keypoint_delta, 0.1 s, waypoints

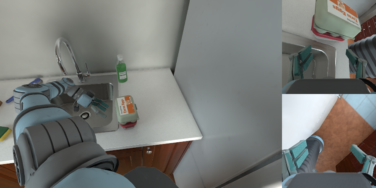R 631 444 -24, 0 100 0, 68 0 -73, 120. L -192 583 442, 73 66 -18, 21 -47 -86, 99. Camera 661, 0 71 70, 100 0 0

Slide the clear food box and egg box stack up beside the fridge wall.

R500500499 L522516484494526538498490486
